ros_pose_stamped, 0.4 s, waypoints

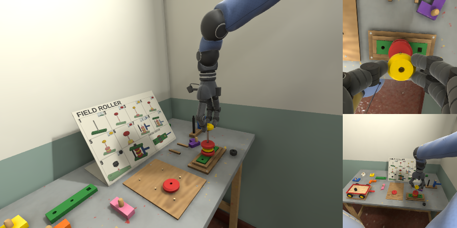R 679 20 163, 0 0 -100, 64 -77 0, 34, tips 0 -29 176, 15 26 177, -15 29 178. Base. Camera 124 276 423, 93 -19 -32, -22 -97 -7
pose: {position: {x: 0.6791, y: 0.0196, z: 0.1629}, orientation: {x: -0.940, y: -0.342, z: 0.000, w: 0.002}}
gripper: {position: 0.0342}
thumb: {thumb_x: 0.0000, thumb_y: -0.0292, thumb_z: 0.1760}
index: {index_x: 0.0152, index_y: 0.0255, index_z: 0.1773}
middle: {middle_x: -0.0152, middle_y: 0.0294, middle_z: 0.1777}
base: {forward: 0.0000, left: 0.0000, turn_left: 0.000}

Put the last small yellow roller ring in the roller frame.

pose: {position: {x: 0.6789, y: 0.0195, z: 0.1518}, orientation: {x: -0.940, y: -0.342, z: 0.000, w: 0.002}}
gripper: {position: 0.0191}
thumb: {thumb_x: 0.0000, thumb_y: -0.0099, thumb_z: 0.1695}
index: {index_x: 0.0152, index_y: 0.0148, index_z: 0.1743}
middle: {middle_x: -0.0152, middle_y: 0.0130, middle_z: 0.1735}
base: {forward: 0.0000, left: 0.0001, turn_left: 0.000}
